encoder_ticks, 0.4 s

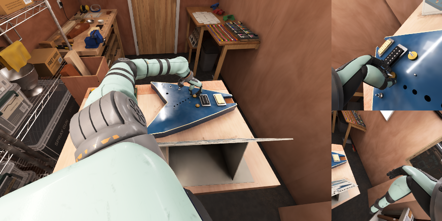R joints 147 42 -86 88 -103 109 -138, 342 38 573, 0 0 -100, 100 0 0, 81, tips 13 -10 103, 18 89 104, 3 90 105. L joints 24 73 -36 70 121 -51 -31, 470 509 57, 0 -1 -100, -89 45 -1, 15, tips 17 -25 104, 21 -56 106, 4 -49 104. Torso joints 434. Base. Head 60 49. Camera 33 72 604, 32 57 -75, 87 -50 0
3720,2521,1072,3052,880,3285,483,81,13,-10,103,18,89,104,3,90,105,2326,2881,1637,2839,3421,1467,1692,15,17,-25,104,21,-56,106,4,-49,104,434,0,0,2048,2734,2602

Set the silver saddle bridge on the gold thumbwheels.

3719,2519,1072,3049,880,3285,483,81,13,-10,103,18,89,104,3,90,105,2331,2900,1641,2857,3426,1451,1714,24,15,-21,104,20,-59,106,5,-57,105,434,0,0,2048,2732,2601
